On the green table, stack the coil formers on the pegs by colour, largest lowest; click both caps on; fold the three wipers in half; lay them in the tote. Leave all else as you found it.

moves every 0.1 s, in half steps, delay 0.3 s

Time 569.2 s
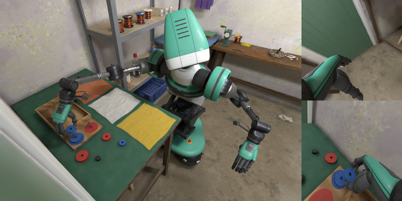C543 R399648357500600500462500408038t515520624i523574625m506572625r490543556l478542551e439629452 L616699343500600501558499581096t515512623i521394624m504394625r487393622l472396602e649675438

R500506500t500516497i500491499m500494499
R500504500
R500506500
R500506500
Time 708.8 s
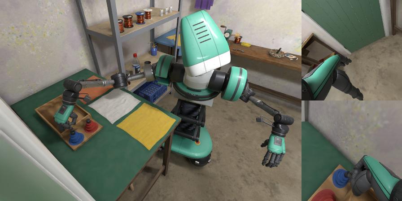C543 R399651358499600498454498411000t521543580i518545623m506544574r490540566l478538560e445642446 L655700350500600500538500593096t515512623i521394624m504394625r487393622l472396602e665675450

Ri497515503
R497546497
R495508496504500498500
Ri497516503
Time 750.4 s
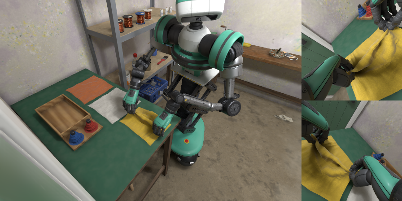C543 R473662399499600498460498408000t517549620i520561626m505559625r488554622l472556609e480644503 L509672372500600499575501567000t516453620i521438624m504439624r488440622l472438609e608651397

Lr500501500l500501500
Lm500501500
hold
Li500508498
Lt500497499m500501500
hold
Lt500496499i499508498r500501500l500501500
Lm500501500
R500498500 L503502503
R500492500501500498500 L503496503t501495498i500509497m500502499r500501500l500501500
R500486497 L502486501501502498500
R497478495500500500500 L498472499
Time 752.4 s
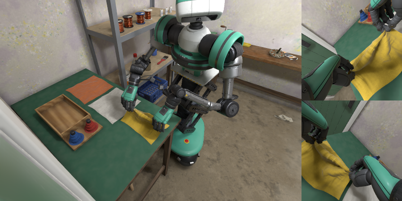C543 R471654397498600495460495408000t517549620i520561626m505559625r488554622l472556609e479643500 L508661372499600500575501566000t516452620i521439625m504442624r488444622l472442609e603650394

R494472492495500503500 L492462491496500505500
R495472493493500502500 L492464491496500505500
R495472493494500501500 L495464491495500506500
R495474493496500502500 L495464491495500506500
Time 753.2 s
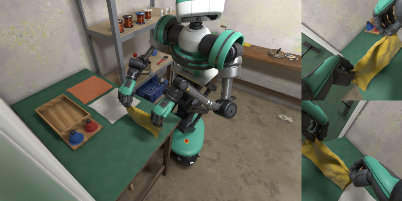C543 R469643394495599488460487409000t517549620i520561626m505559625r488554622l472556609e477641496 L505647367491599493575511565000t516452620i521439625m504442624r488444622l472442609e599649390

R497484497 L497480495
R498492499499500502500
hold
hold
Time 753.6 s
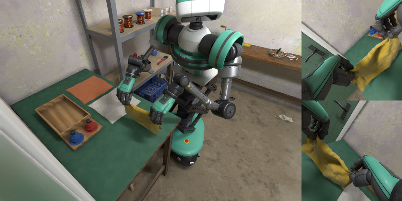C543 R468638393493599485461483410000t517549620i520561626m505559625r488554622l472556609e476639495 L504640366488599490574516565000t516452620i521439625m504442624r488444622l472442609e596648388

hold
hold
hold
hold
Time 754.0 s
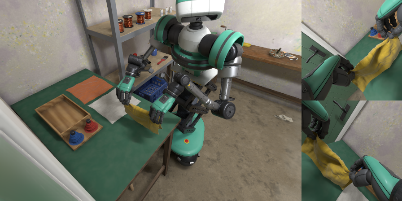C543 R467637393493598484461482410000t517549620i520561626m505559625r488554622l472556609e476639495 L504639365487599489574517565000t516452620i521439625m504442624r488444622l472442609e595647388

hold
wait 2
R489502488497500500500 L490500487499500502500
R478502474494500501500 L479500472495500503500
R464502455492500504500 L464500452492500506500
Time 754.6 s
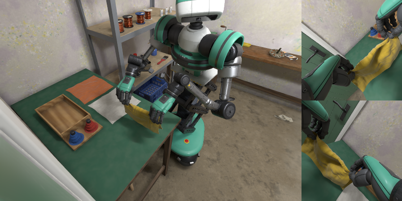C543 R467637393493598484461483410000t517549620i520561626m505559625r488554622l472556609e476639495 L504639365487599489574517565000t516452620i521439625m504442624r488444622l472442609e595647388

R455502442489500504500 L456500440492500509500
R450502435488500505500 L451500434491500511500
R447502435488500505500 L450500432491500511500
R448502434488500505500 L450500432491500511500
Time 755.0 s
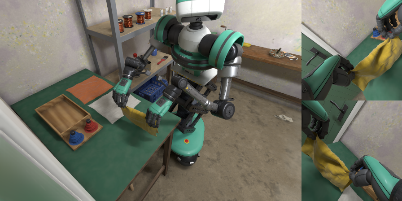C543 R462637386491598480461478410000t517549620i520561626m505559625r488554622l472556609e475639492 L498639358484598486574521564000t516452620i521439625m504442624r488444622l472442609e594646387

R448502434486500507500 L450498432490500512500
R448502434486500507500 L451500434490498512500
R450502435486500507500e490470465 L451500434490498512500
R449500437486500504500e481460466 L450500432490500510500
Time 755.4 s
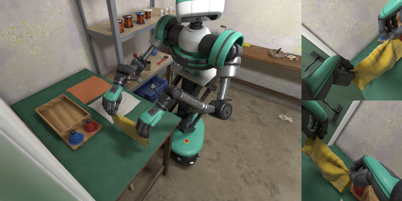C543 R452638372489596473462470412000t517549620i520561626m505559625r488554622l472556609e475635485 L488639345478596481572529563000t516452620i521439625m504442624r488444622l472442609e588644384

R447502435486502504500e488462461 L450500432490500510500
R448508434488502505500e501466454 L451506434491500511500
R450514435488500505500 L451512434491500511500
R453516435488500505500 L454516433491500511500
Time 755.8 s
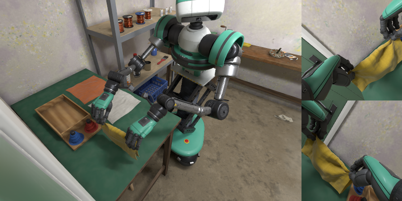C543 R441638359486592465463462415000t517549620i520561626m505559625r488554622l472556609e473629477 L477639331472592474570538561000t516452620i521439625m504442624r488444622l472442609e582641381

R453520438488500505500 L453518438491500511500
R462518448491500505500 L462516448492500509500
R471512463492500504500 L472512461
R485506480 L485506480
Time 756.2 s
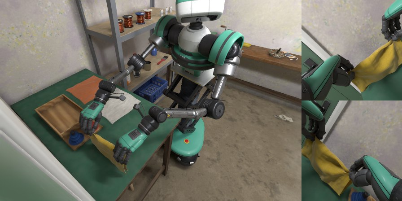C543 R430641345483589458464454418000t517549620i520561626m505559625r488554622l472556609e474621467 L467642317466589470567546559000t516452620i521439625m504442624r488444622l472442609e575637379

L495500493497498503500
L500498500
hold
hold
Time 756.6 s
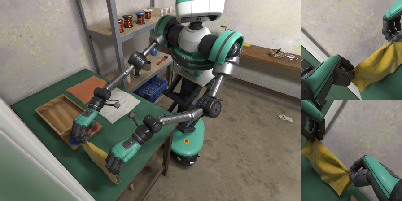C543 R425644338481587454466450420000t517549620i520561626m505559625r488554622l472556609e477612457 L461644310463587467565549557000t516452620i521439625m504442624r488444622l472442609e569633378

hold
hold
hold
hold
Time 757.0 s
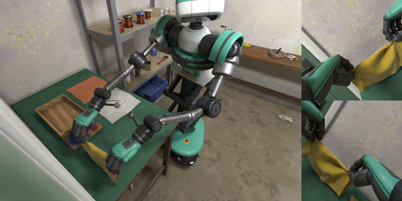C543 R425644338481587454466450420000t517549620i520561626m505559625r488554622l472556609e477612457 L461644310462586466564551558000t516452620i521439625m504442624r488444622l472442609e569633378

hold
hold
hold
R502504504 L503504503501500498500
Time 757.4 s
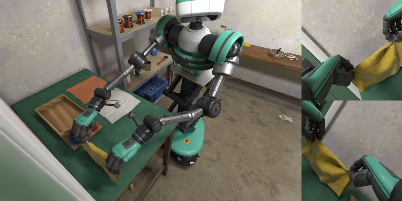C543 R425644338481587454466450420000t517549620i520561626m505559625r488554622l472556609e477612457 L461644310462586466564551558000t516452620i521439625m504442624r488444622l472442609e569633378

R505512507502502501500 L505512507
R508522509504502501500 L507522511503502497500
R511526512506500499500 L510526513503502497500
R510528516504500498500 L511528515504500495500
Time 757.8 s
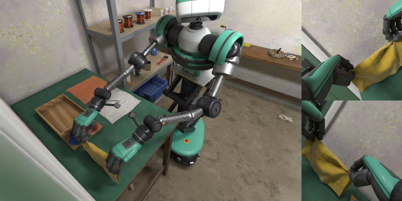C543 R425644339481587454465450420000t517549620i520561626m505559625r488554622l472556609e477613457 L462645311463587467565550558000t516452620i521439625m504442624r488444622l472442609e569633378

R513526519504500498500 L513528516504500495500
R515524520504500498500 L515524520504500495500
R516522521504500498500 L518522522e522512505
R518522522504500498500 L518522522503500497500
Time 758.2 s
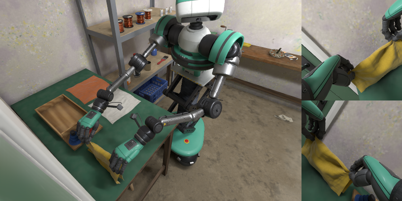C543 R427650342481588457465453419000t517549620i520561626m505559625r488554622l472556609e477617460 L464650313465588469566547558000t516452620i521439625m504442624r488444622l472442609e571636380

R518522522504500498500 L516522521503500497500
R518522522504500498500 L516524524504500495500
R516520521504500498500 L515520523504500495500
R518520522504500498500 L516522524
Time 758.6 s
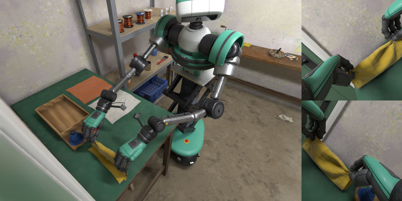C543 R431655346482590460464456418000t517549620i520561626m505559625r488554622l472556609e477622464 L467655318467590471567544559000t516452620i521439625m504442624r488444622l472442609e575638381

R516520524504500498500 L518520522503500497500
R518520522505500497500 L519520524504500495500
R518516522505500497500 L518516522504500495500
R519516524504500498500 L518516525504500495500
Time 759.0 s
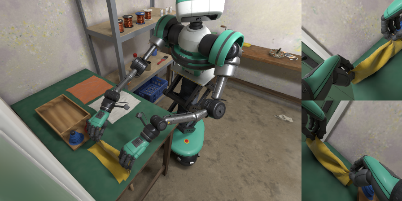C543 R434659351483591462463458417000t517549620i520561626m505559625r488554622l472556609e478628469 L471660323469591472568541560000t516452620i521439625m504442624r488444622l472442609e579641383

R520516527504500498500 L518516525
R521516525504498498500 L518516525504500495500
R518516525507498498500 L518516525
R519514524 L518514525504500495500
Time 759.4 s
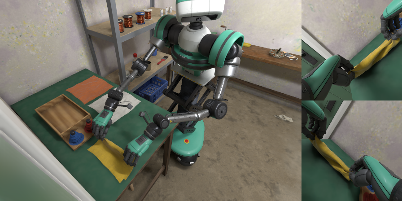C543 R438663355484592465463462416000t517549620i520561626m505559625r488554622l472556609e478632474 L475664327472593475569538561000t516452620i521439625m504442624r488444622l472442609e582644385

R521514525504500498500 L520516527
R520512527 L520512527
R520508527 L521510528
R518506522 L518506522
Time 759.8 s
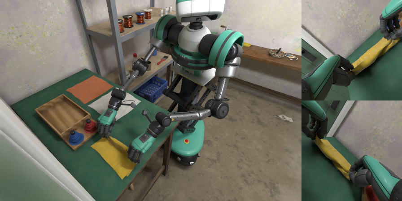C543 R442666361485594468463465414000t517549620i520561626m505559625r488554622l472556609e479636479 L479667333475594477570535562000t516452620i521439625m504442624r488444622l472442609e586646388

R513504516 L513504516
R508504509 L506502508
hold
hold
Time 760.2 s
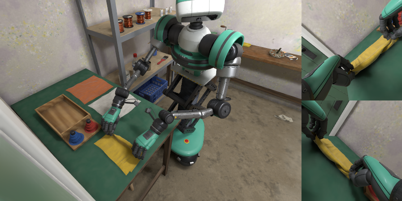C543 R446668365486594469463465414000t517549620i520561626m505559625r488554622l472556609e480639484 L482669338475594477570534562000t516452620i521439625m504442624r488444622l472442609e591648391

hold
R500498500t502518490i500481492m500492496r500501500l500501500 Lt500498499i499507498m501500500r500499500l500499500
Rt500501499i501493497m500500499r499508500l499508500 Lt499509502i499500499m500494501r500493500l500493501
Rt499480504i501506499m500510500r500511500l499512500 Lt499522504i500491501m500488502r500488500l500488501
Rt499472505i501511500m500513501r500515500l500513500 Lt499524504i500488501m500487502r500491499l499486500
Rt499473504i501512501m500511501l500510500 Lm500492501r500490500l500490499
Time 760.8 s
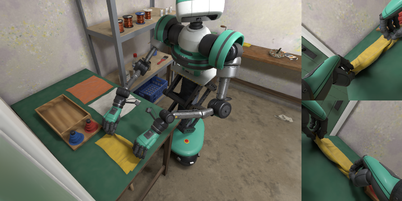C543 R446668366486594469463466414000t516549620i519561626m504559625r488555622l472557609e480640485 L483669338475594477570534562000t516452620i521439625m504442624r488444622l472442609e592649391

Rt499487501r500507500l501507500 Lt500508500l501495499
hold
hold
Rt500501500
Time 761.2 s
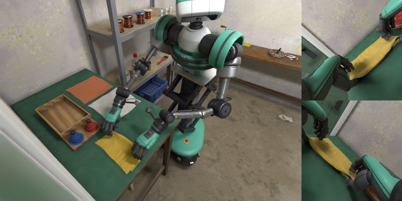C543 R446668366486594469463466414031t515525624i521571625m504571625r487570622l472571610e480640485 L483669338475594477570534562032t515476625i521429626m504429626r488431621l472427610e592649391

hold
Ri500499500
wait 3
R502492501 L502492504
R502484504503500500500 L503484505503502500500
R505472507504500498500e487492503 L505474507504502498500
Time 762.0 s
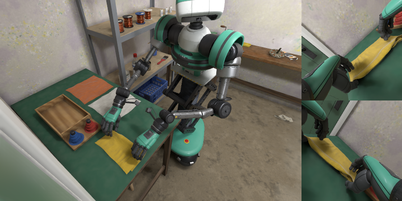C543 R446668366486594469463466414036t515522624i521572625m504573625r487573622l472575610e480640485 L483669338475594477570534562036t515479624i521428626m504428626r488427622l473425609e592649391

R506464508504500498500t500497500i500503500m500503500r500503500l500503500e485490503 L506466508504500495500t500502500i500498499m500498499r500498500l500498500
R507462511505500497500t500491500i500509500m500508500r500508500l500508500 L507462511505500494500t500508500i500492499m500492499r500492500l500492500
R507462514509502495500t500488500i500512500m500511500r500511500l500511500 L508462512506500492500t500512500i500488500m500488500r500488500l500488500
R506464515512502495500 L510464513509502492500r500491500l500491500
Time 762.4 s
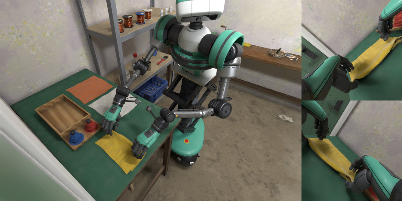C543 R447665367486594470462467413036t515522624i521572625m504573625r487573622l472575610e479639485 L483667339475594478571533562036t515479624i521428626m504428626r488427622l473425609e592648390

R507464516514502493500 L509466515510504490500
R506466518514504493500 L509466515510504488500
R506466518515504494500 L509466515510502488500
R504472514512502495500 L507472514509502489500
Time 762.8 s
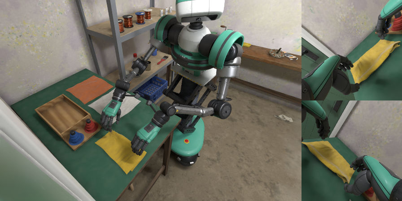C543 R448658370489596476461473412057t515511624i521583625m504583625r487583622l472586610e477637485 L485659342480596483573527563057t515489624i521417625m504417625r488416622l472414609e590647388

R502480510509502495500 L505480509508502491500
R501488506 L503490505
hold
hold
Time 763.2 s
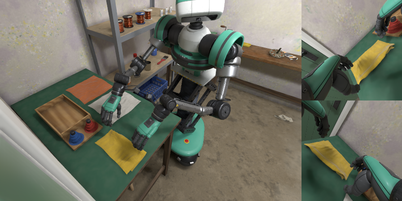C543 R450652373493599485458483411060t515509624i521584625m504584625r487584622l472587610e475634483 L487653345487599490576517563060t515491624i521416625m504416625r488415622l472413609e587645385

hold
Re509506495
Re528520485
R503502500e545528477
Re553530474
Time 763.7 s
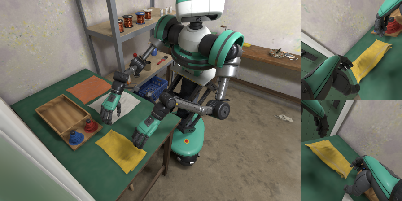C543 R450650374494599487457486411060t515509624i521584625m504584625r487584622l472587610e474633482 L488652345489599491577514563060t515491624i521416625m504416625r488415622l472413609e586644384

Re554524472
R502500501502500501500e538516479
Re516506490
hold
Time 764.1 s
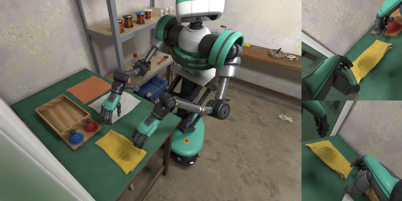C543 R450650374494599487457486411060t515509624i521584625m504584625r487584622l472587610e482638479 L488652345489599491577514563060t515491624i521416625m504416625r488415622l472413609e586644384

hold
R493500515t500507500i500495500m500495500r500495500l500496500e487500515 L496500515t500493500i500505500m500505500r500505500l500505500
R487502531501500498500e471498535 L489502532501498498500
R479504553504502498500i500495500m500495500r500495500e457496555 L481504552503498497500i500505500m500505500r500505500l500505500
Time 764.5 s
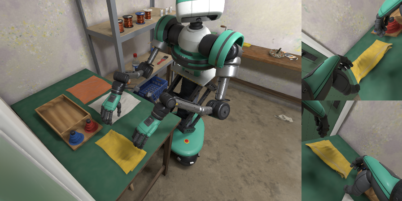C543 R450651374494599488457486411060t515509624i521584625m504584625r487584622l472587610e487640476 L488652345489599492577514563060t515491624i521416625m504416625r488415622l472413609e586644384

R475506568505502497500t500504500i500495500m500495500r500495500l500497500e461498563 L475504565503498497500t500496500i500505500m500505500r500505500l500505500
R473508574505502497500t500504500i500497500m500499500l500495500 L474506572504498495500t500497500i500502500m500501500
R473506574505502497500t501515498i499492499m500496499 L473508574504496495500t500499500i500502500m500502500r500502500l500501500
R473506574505502497500t500501500i500499500m500499500 L473506574504496495500t500498500i500502500r500501500l500501500
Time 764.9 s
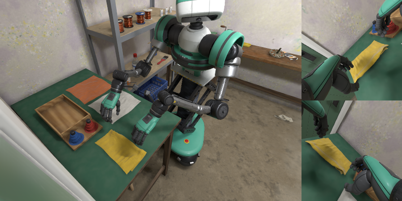C543 R448651380494599489457487411049t515516624i521579625m504579625r487580622l472583610e482640482 L486652351490599492576512564049t515485624i521421625m504420625r488420622l473418609e584645386

R473506574505502497500m500499500 L473506574504498495500t500491499i500506499m500504499e474496507
R473508574505502497500t499493501 L473506571504498495500t500498500i500502500m500501500e479486488
R473506574505502497500 L474508569504496495500t500502500i500499500e478482482
R473506574505502497500 L474508572505496497500e474484491
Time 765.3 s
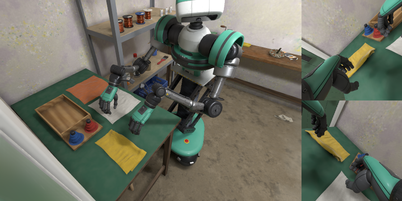C543 R442653395496600492455491411034t516525623i521573625m504575625r487576622l472578610e478641495 L481654366493600495575509566043t515482624i521424625m504423625r488424622l472422609e578646391

R473506574505502497500 L474506572505498497500e468482492
R473506574505500497500 L473506571504498495500e465478489
R473508571505502497500 L474508569504498495500e463482498
R477506559504502498500 L478506557504498498500
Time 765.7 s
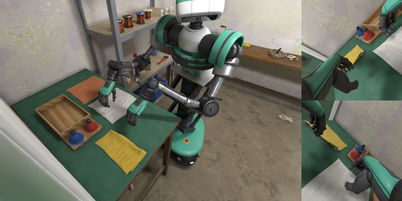C543 R437654410498600496453495412042t515518624i521575625m504576625r487576622l472578610e477642506 L475655381497600497574505567041t515481624i521425625m504425625r488424622l472423609e573643389

R483504543504502498500 L486504543
R491500524503500500500 L494500523501500498500
L498500509
hold
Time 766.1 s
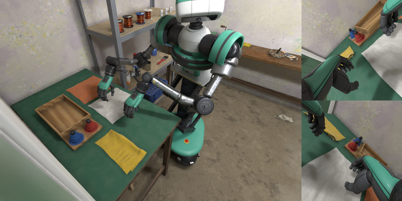C543 R432656425500600499452499412042t515518624i521575625m504576625r487576622l472578610e477641516 L470657395499600499573501569042t515481624i521425625m504425625r488424622l472423609e566640389

hold
hold
Re511512486
Re527524470
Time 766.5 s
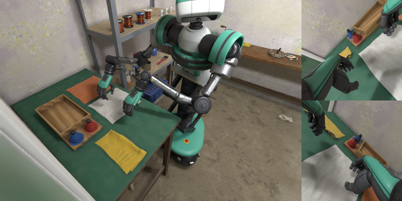C543 R430656428500600500452500412042t515518624i521575625m504576625r487576622l472578610e477641518 L469657398500600500573500569042t515481624i521425625m504425625r488424622l472423609e564640391

Re535530461
Re529522465
hold
hold
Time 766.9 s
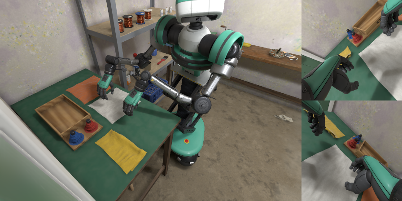C543 R430656428500600500452500412042t515518624i521575625m504576625r487576622l472578610e479643515 L469657398500600500573500569042t515481624i521425625m504425625r488424622l472423609e564640391

L500500500
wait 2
R494504508 L494504508
R485508518 L485508518
R475516531500498500500 L473514530500502500500
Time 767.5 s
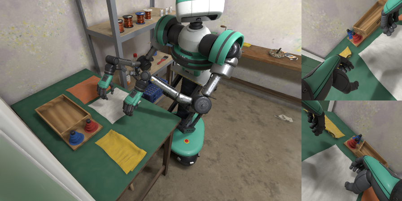C543 R430656428500600500452500412042t515518624i521575625m504576625r487576622l472578610e483646511 L469657398500600500573500569042t515481624i521425625m504425625r488424622l472423609e564640391

R467518537 L465518536
R464520540 L461522541500504500500
R464522540 L461522541
R468530536500498500500 L468528536e478494521
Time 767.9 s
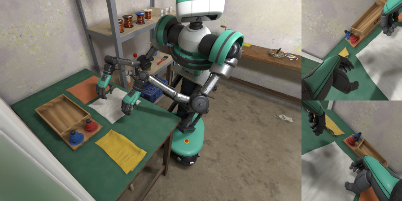C543 R427658432500600500453500412042t515518624i521575625m504576625r487576622l472578610e483646513 L466659402500600500573500568042t515481624i521425625m504425625r488424622l472423609e562640393

R473536530 L473534530e482492509
R481536520 L481536520e490492500
R487528513 L487528513e494494495
R495514506 L495514506e498496496
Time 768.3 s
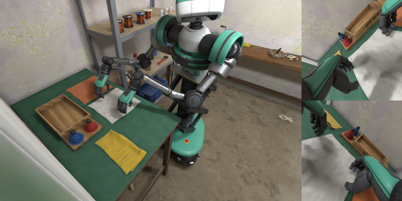C543 R420664439500600500454500411042t515518624i521575625m504576625r487576622l472578610e483645518 L458664410500600500574500567042t515481624i521425625m504425625r488424622l472423609e556639399

hold
hold
hold
R500500500 L500500500
